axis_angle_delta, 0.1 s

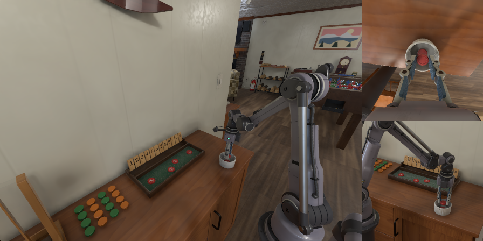R 333 -265 69, 0 0 -100, 15 -99 0, 30. Camera 62 412 599, 61 -66 -43, -73 -68 0

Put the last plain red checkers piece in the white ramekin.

position: 0.0 0.0 -1.8; gripper: 0.1
